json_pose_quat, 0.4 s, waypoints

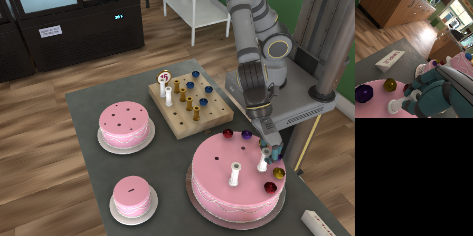R 320 335 934, 1 0 -100, 4 100 0, 8, tips 13 29 104, 20 46 105, 6 52 105. Base. Camera 733 697 1571, -29 -65 -70, -91 42 -2
{"arm": {"position": [0.320, 0.335, 0.934], "rotation": [0.003, 0.021, 1.000, 0.002], "gripper": 0.008, "thumb": [0.013, 0.029, 0.104], "index": [0.020, 0.046, 0.105], "middle": [0.006, 0.052, 0.105]}, "base": [0.000, 0.000, 0.000]}

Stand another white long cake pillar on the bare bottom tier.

{"arm": {"position": [0.319, 0.335, 0.920], "rotation": [0.002, 0.021, 1.000, 0.000], "gripper": 0.000, "thumb": [0.015, 0.045, 0.098], "index": [0.019, 0.039, 0.102], "middle": [0.005, 0.043, 0.101]}}
